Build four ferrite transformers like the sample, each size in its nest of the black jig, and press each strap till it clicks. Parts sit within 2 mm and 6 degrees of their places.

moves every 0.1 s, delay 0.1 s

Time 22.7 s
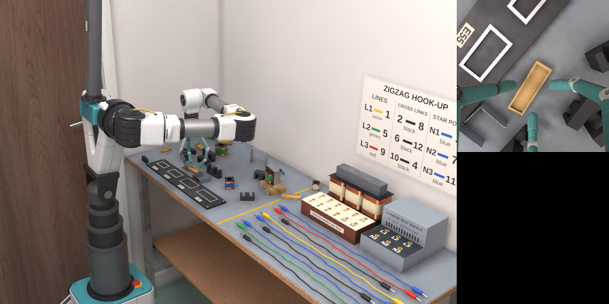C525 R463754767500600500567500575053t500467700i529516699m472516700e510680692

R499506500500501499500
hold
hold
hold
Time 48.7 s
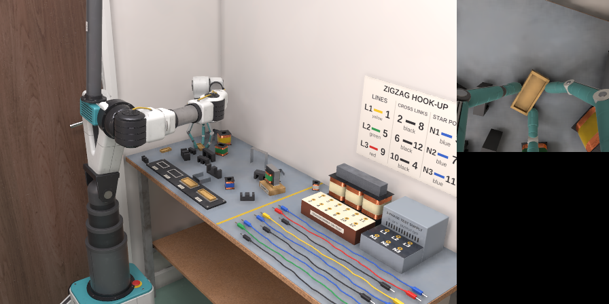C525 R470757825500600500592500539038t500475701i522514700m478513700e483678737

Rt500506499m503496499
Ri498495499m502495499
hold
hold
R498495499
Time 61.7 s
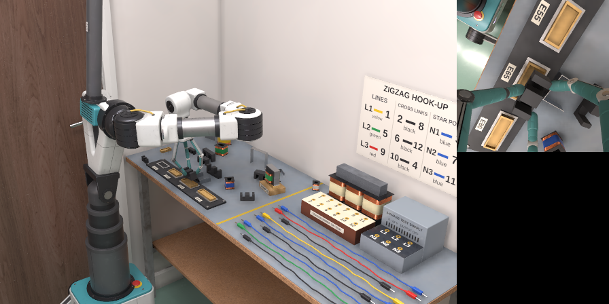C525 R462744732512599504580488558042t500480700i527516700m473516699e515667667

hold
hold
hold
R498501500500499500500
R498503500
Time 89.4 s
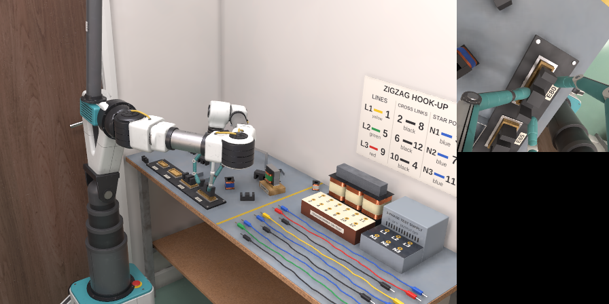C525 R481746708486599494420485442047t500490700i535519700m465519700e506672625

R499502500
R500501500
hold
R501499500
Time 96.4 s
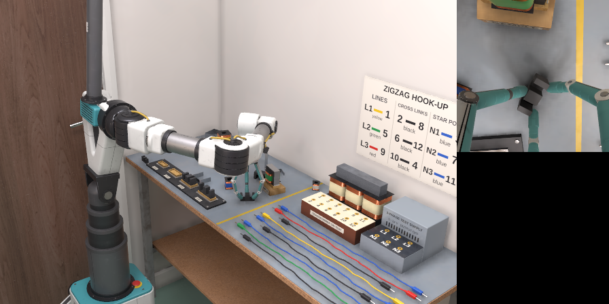C525 R518754703500600500502500400034t500485701i523514699m477514700e501673616

R492471506500507501500
R484465510499510501500
R475466517499513502500
R466469523499514502500e509489517
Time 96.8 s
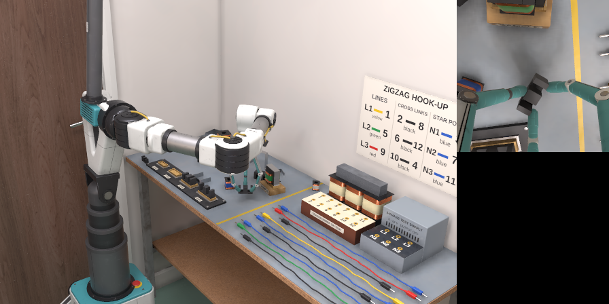C525 R516746705499600500494500400033t500484701i523514699m477514699e501671617

R458476528498516503500
R452482533498517503500
R447489536498518503500
R444492539498519503500
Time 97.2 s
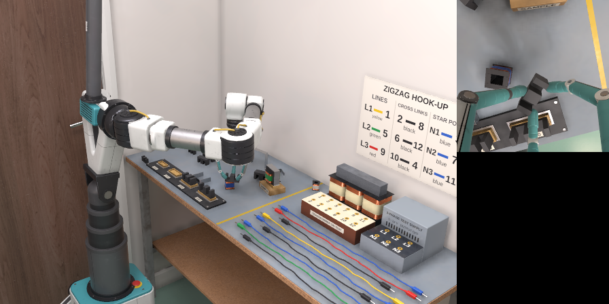C525 R500738715496600499474498403033t500484701i523514699m477514699e507668628

R441495540498520503500e517497548
R440497541498521503500e515495553
R439499542498521503500e513495557
R439499542498521503500
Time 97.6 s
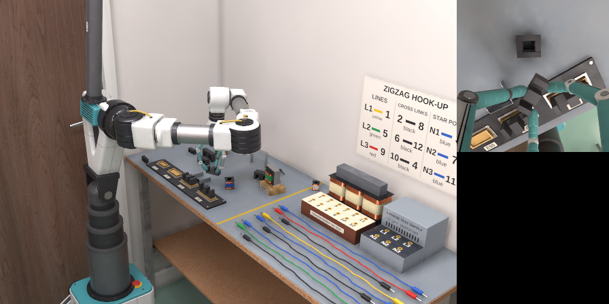C525 R483737727493600498455495411033t500484701i523514699m477514699e511667641

R439500541498520503500
R442501539497520502500
R444503538497519502500
R447505536497518502500
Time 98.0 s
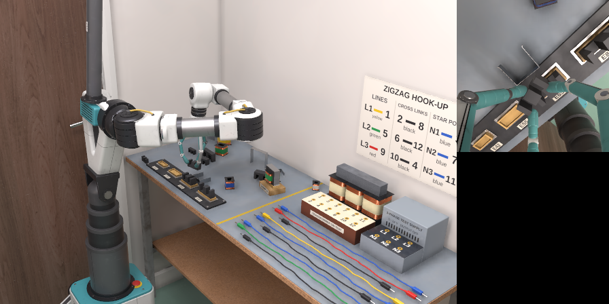C525 R464738741490599497436491423033t500484701i523514699m477514699e515665663

R451509532498517502500
R458513529498515502500e493506546
R469517521499512502500e495508530
R480518513499509502500
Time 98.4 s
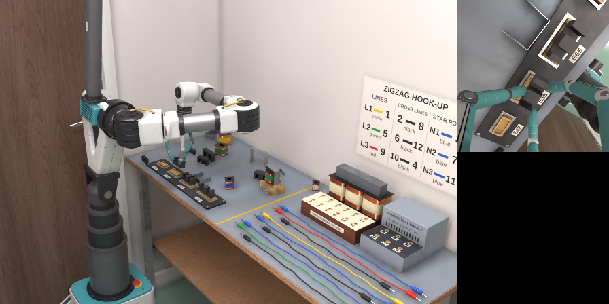C525 R448741751487599496424487437033t500484701i523514699m477514699e513667683

R489513506
R495507502
hold
hold
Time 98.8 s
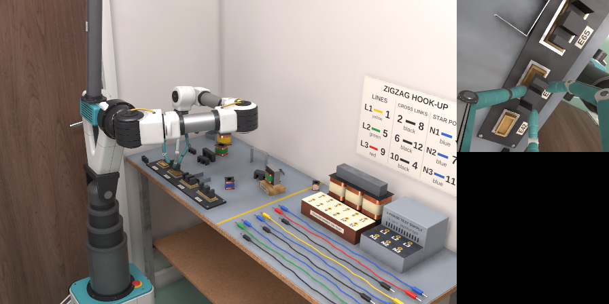C525 R445746754485599496420486442033t500484701i523514699m477514699e512669688

hold
R499501500501500499500
R499503500502500498500
R499505500502499497500
R499505500502499497500
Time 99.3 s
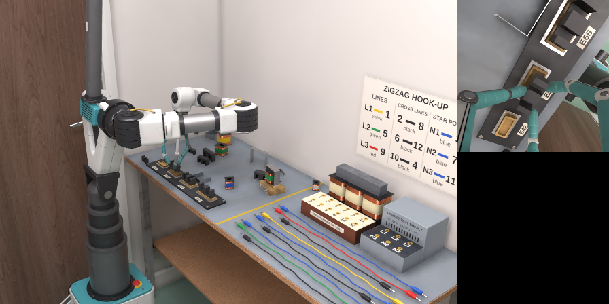C525 R445747754487599498420488441033t500484701i523514699m477514699e512669688

R498505500
R498504500
R498503500
R499503501
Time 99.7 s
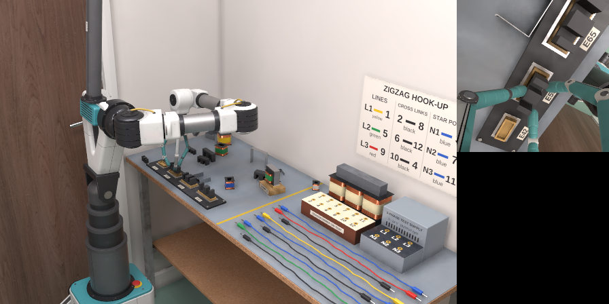C525 R445748754488599499420490441033t500484701i523514699m477514699e512670689

R500502501
R501501500
hold
R501499500500500499500
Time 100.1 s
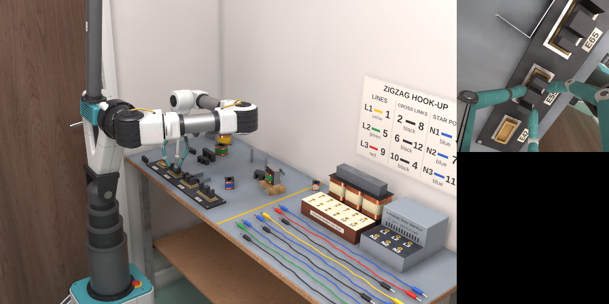C525 R445749754488599499420490441033t500484701i523514699m477514699e512670688

R499500499501500495500
R496500499502500492500
R494501499503500489500
R494501499504500488500
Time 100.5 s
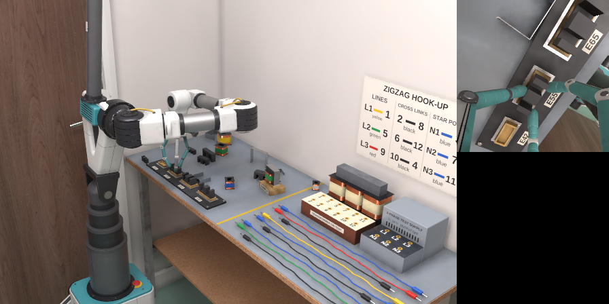C525 R446750754494600500420495441033t500484701i523514699m477514699e512669690

R494502499503500491500
R495502500
R496501500500501498500
hold
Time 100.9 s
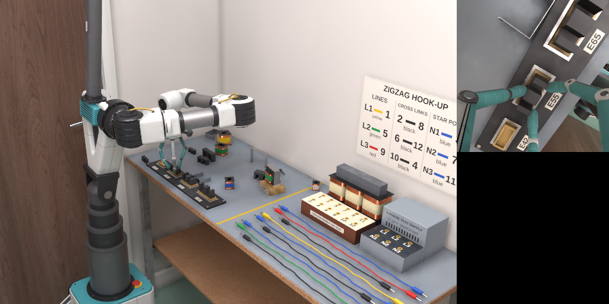C525 R445751754503600503420504441033t500484701i523514699m477514699e510666695

R498499500
hold
hold
Rt500504499i500500501m500500501
Rt500499500i500500501m500500501
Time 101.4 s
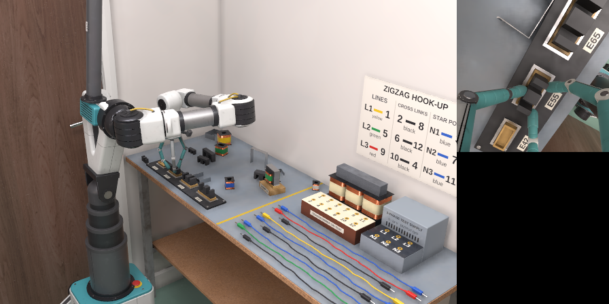C525 R444751753503600503419504441034t500484701i523514699m477514699e510666696

R499498500i501500500m499500500
R499496500t500499500i502500499m498500499
R499489500t500498499i503501499m497501499
R497481502t500497500i503501500m497501500
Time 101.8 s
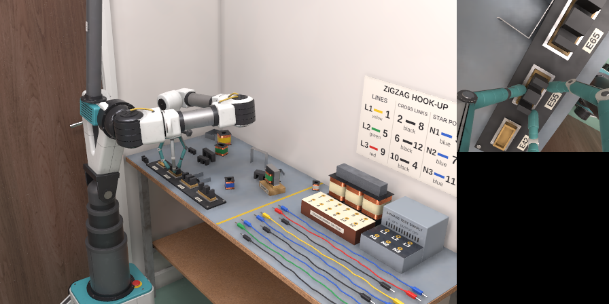C525 R445750753503600503419504441038t500482701i525515699m475515699e510666696

R488479510t500489499i507503500m493503500
R477481520500501500500t500485499i509505500m491505500
R466487531499502500500t500489499i506503500m494503500
R459491538499502501500i501501500m499501500e475495552
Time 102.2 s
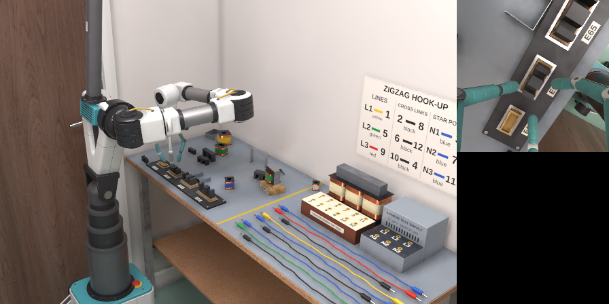C525 R441744757503600503419504442059t500468700i533519699m467519699e508663699

R453495543499503501500i498499500m502499500
R451498545499504502500t500501500i497498500m504498500
R450500545499504502500i496498500m504498500
R451503545500504502500i497498500m503498500
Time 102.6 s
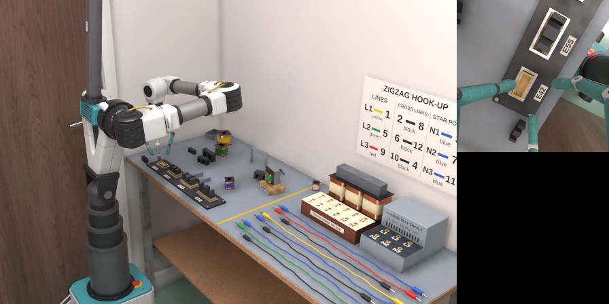C525 R424743773502600501416502445056t500467700i531518699m470518699e496662723

R455506541500503501500
R459509537500503501500
R470513527
R480515517
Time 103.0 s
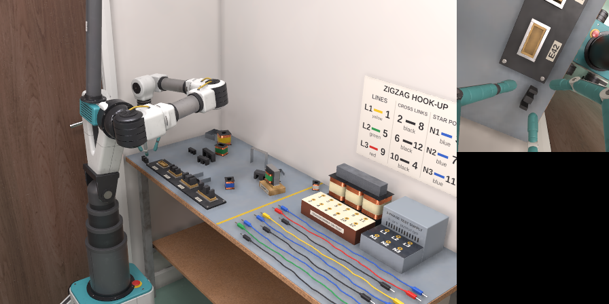C525 R411746785501600500415500448054t500467700i529517699m471517699e484665736

R490512508
hold
hold
hold
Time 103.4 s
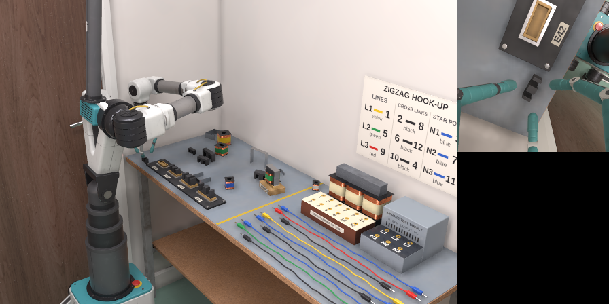C525 R408749788500600500414500448054t500467700i529517699m471517699e482667738

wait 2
R500507500t500504500i498499500m502499500
R500513500500499500500i496498500m504498500
R500518500t500502500i499499500m502499500
R499518500t500506498i493496498m507496498
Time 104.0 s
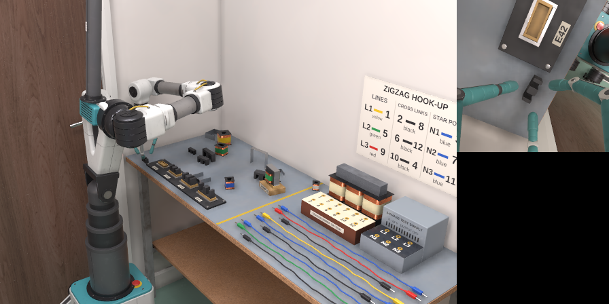C525 R408751788500600500415500448049t500470700i527516699m473516699e482668738

R499512500t500501500i498499500m501499500
hold
Ri502501501
hold
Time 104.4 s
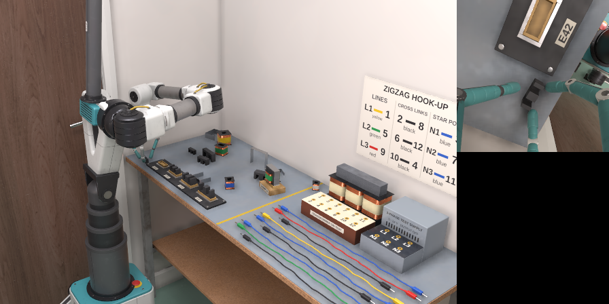C525 R408755788500600500415500447043t500472700i524514699m476514699e482670739

hold
Rt500503501i496498500m505498500
hold
Rt500503501i496498500m505497500
R499500500t500504501i496497500m504497500
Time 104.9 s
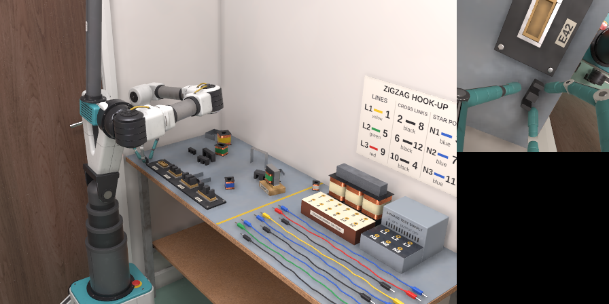C525 R409756788500600500415500447036t500474701i521512699m480512699e482670739

Rt500504500
Rt500505500
Rt500506499
Rt500505500
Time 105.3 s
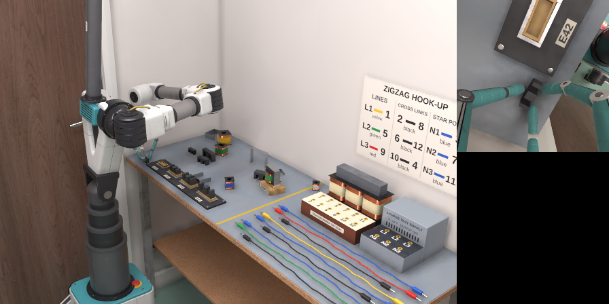C525 R409756788500600500415500447027t500480701i518510699m483510699e482670739

Rt500505499
Rt500505499
Rt500506499
Rt500505500i499500501
Ri499499501m499499500
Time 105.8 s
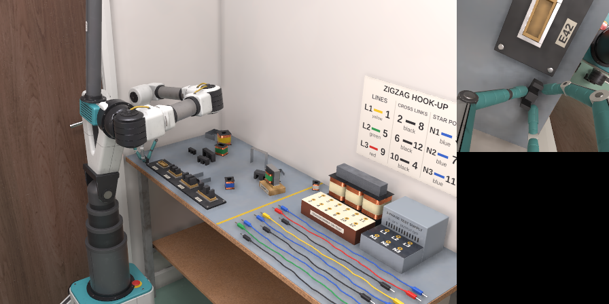C525 R409756788500600500415500447024t500485701i518511699m483511700e482670739

Rt500506499i498497500m499498500
Rt500508498i498496499m499497500
Rt500509497i498495499m500496500
R499495499t500509497i498494498m500494500
R499488499500500501500
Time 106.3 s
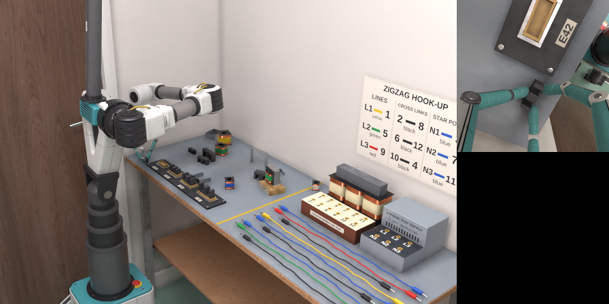C525 R409756788500600500415500447023t500487701i517511700m482511700e482670739

R503478497500499502500
R510470493499498504500
R523468486499497506500
R536474477498496509500
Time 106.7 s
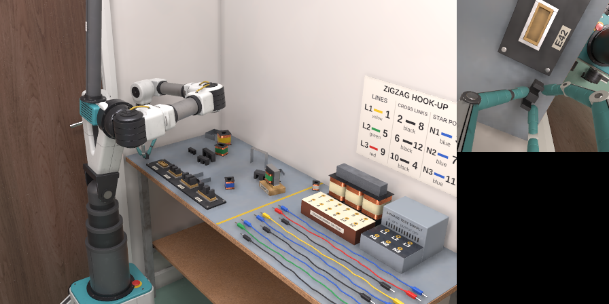C525 R411747786496600500416497446023t500487701i517511699m482511700e486667734

R545484472498496510500
R549495471498496509500
R542502475499497507500
R530509482499498505500
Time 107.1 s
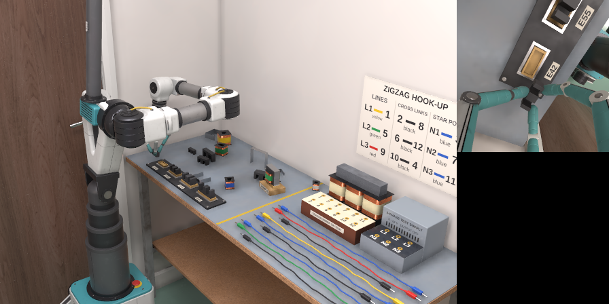C525 R424744778487599498419488443023t500487701i517511699m482511700e497669721

R516510489
R506507495499499501500
hold
hold
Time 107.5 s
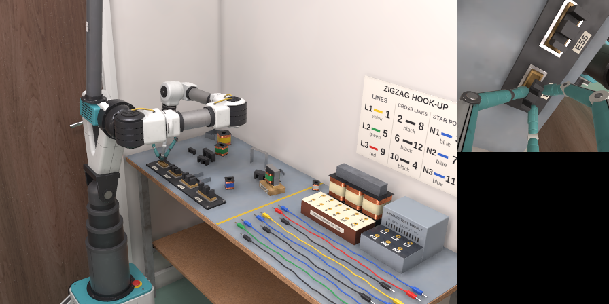C525 R430747774483599497420485442023t500487701i517511699m482511700e503673712

hold
R499502500501499499500
R499504500502499499500
R499506500503498499500
R500506500
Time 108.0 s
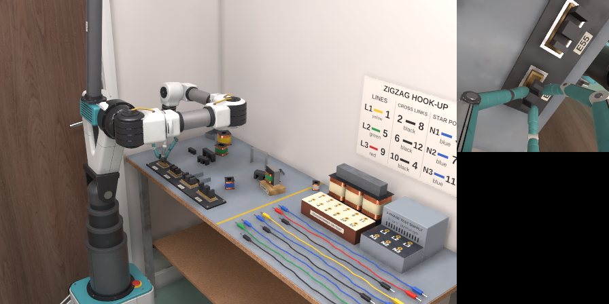C525 R430748774484599498421485441023t500487701i517511699m482511700e503673711

R500505500502499500500
R499504500
R499504500
R499503500
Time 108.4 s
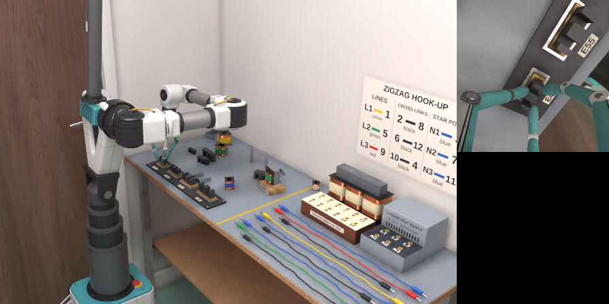C525 R430750774484599500421487440023t500487701i517511699m482511700e504675710

R500502500
hold
R501500500
R501500500500500499500
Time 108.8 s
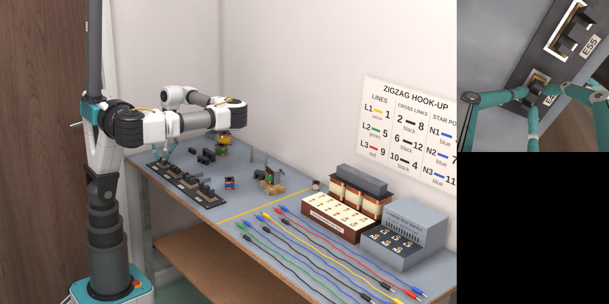C525 R431751774484599500421487439023t500487701i517511699m482511700e504675710

R499500500501500495500
R496501499502499490500
R494501499503499487500
R493501499503500486500
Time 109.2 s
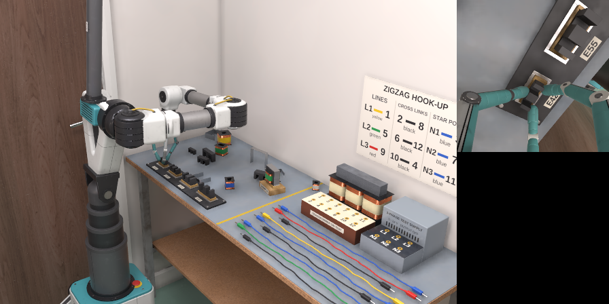C525 R431751774488599501421491439023t500487701i516511699m482511700e503674712

R494502499502501490500
R495502499
R497502500500501498500
R498500500
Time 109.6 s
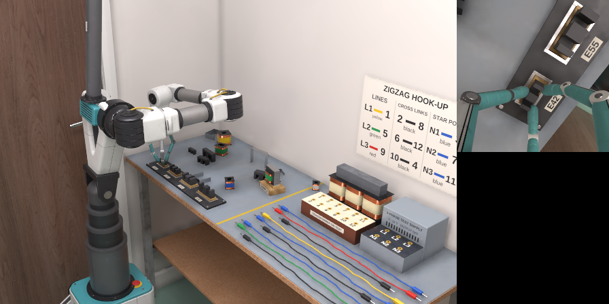C525 R430752773500600503421502439023t500487701i517511699m482511700e500669717

hold
hold
Rt500503499i500499500m500500499
R498498500t500501500i499500500m501500500
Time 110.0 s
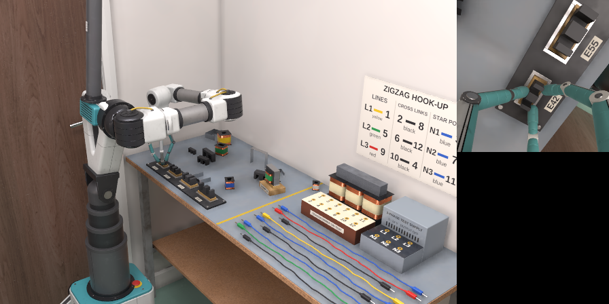C525 R430752773501600503420503440023t500487701i517511699m482511700e500669718

Rt500499500i501500500m499500500
R498496500t500498500i502500500m498500500
R499489500t500498500i503501500m497501500
R500481501500498500500t500498500i503501500m497501500
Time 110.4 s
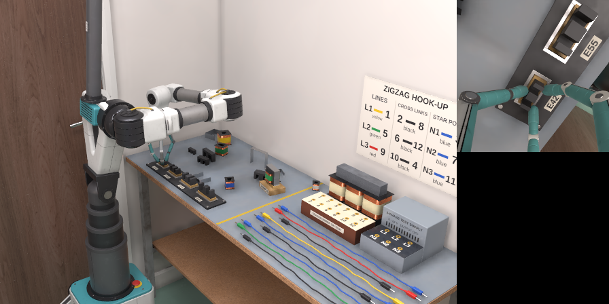C525 R430752773501600503420503440026t500485701i517512700m481512700e500669718

R505474503500491499500t500490499i507503500m494503500
R512472507500483499500t500485499i511505500m490505500
R522475511499476499500t500483499i514507500m487507500
R530479515499471499500t500484499i515508500m486508499
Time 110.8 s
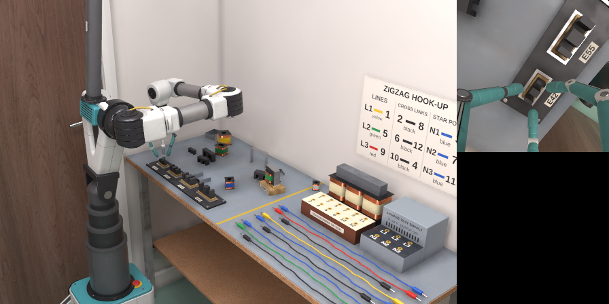C525 R432745774501600504425503433044t500474701i526516700m474515700e500665717

R538484519499468499500t500485499i515508500m486508499
R542488521499466499500t500485500i515508500m486508500
R545492523499464499500t500485500i514508500m486508500
R548494524499462499500i508505500m492505500
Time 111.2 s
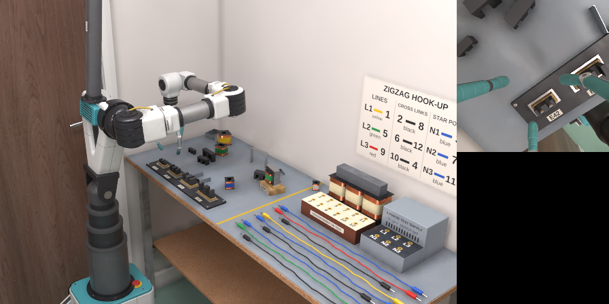C525 R443739780501600503452503412088t500453700i545526700m456526700e502663712

R550496525500460499500i502501500m498501500
R552497526500459499500i498499500m502499500
R553498526500458499500i497498500
R553499526500458499500
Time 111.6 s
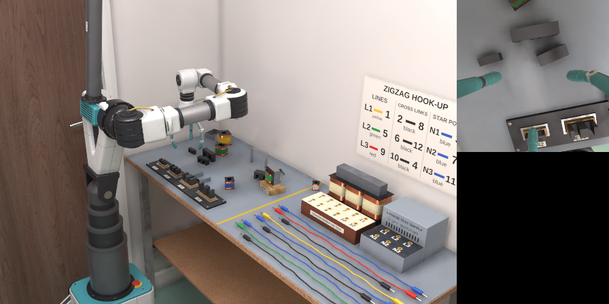C525 R462738789500600502500502400104t500443700i552530700m449529700e504665709

R552500526500459499500
R550501525500460499500
R548502524500462499500
R546503522500464499500
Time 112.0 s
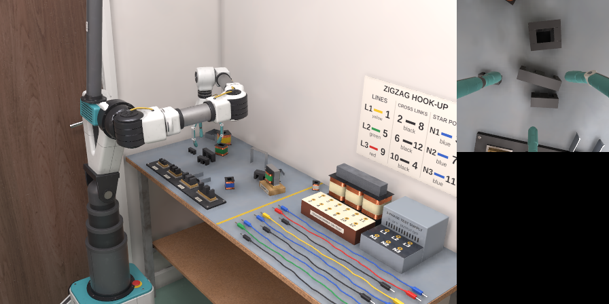C525 R477738796500600501540501408103t500443700i550529700m450529700e504666710

R542504521500466499500
R538506519500469499500
R529509515500475499500
R519511510500481499500
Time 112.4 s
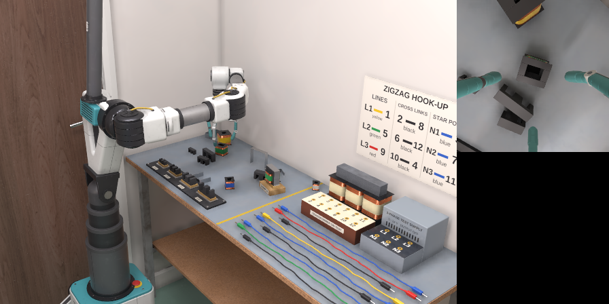C525 R492740803499600500572501431102t500443700i550529700m450529700e502667714

R509509505
hold
hold
hold
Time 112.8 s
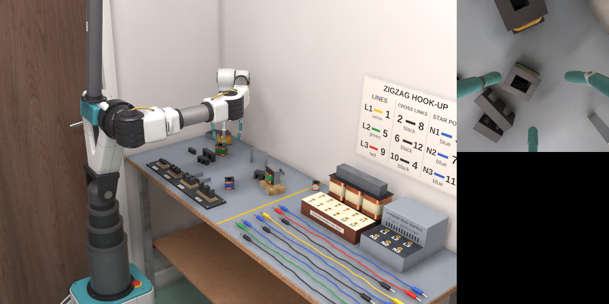C525 R497743806500600500582500443102t500443700i550529700m450529700e501669716

hold
Rt500501500i492495500m508495500
hold
Ri492495500m508495500
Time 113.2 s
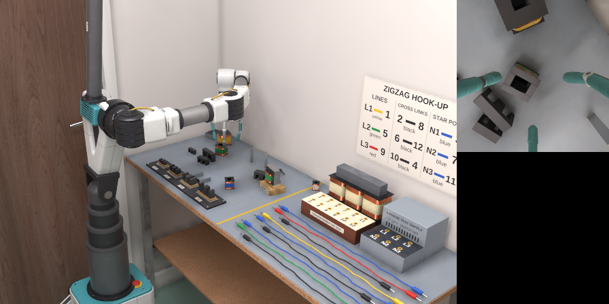C525 R497743806500600500582500443095t500443700i545526700m454526700e501669716

Ri492496500m508496500
Ri492496500m507496500
Ri493496500m507496500
Ri493496500m506496500
